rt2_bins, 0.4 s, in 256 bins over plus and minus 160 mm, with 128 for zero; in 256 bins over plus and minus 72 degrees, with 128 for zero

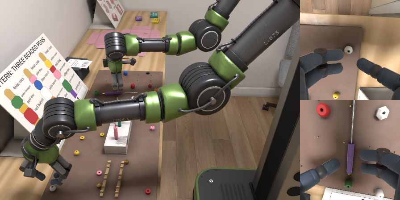R 623 -121 54, 1 -5 -100, -28 96 -5, 28, tips 0 -23 129, 12 22 130, -12 22 130. L 732 378 55, 2 0 -100, 100 -5 2, 19, tips 0 19 130, 12 -18 131, -12 -17 130. Base. Camera 423 858 666, 5 -82 -57, -100 -6 0

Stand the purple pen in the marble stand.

0 128 128 104 128 128 129 207 128 130 128 128 126 128 128 126 128 128 128 104 128 128 128 216 128 128 128 128 128 128 128 128 128 128 128 128
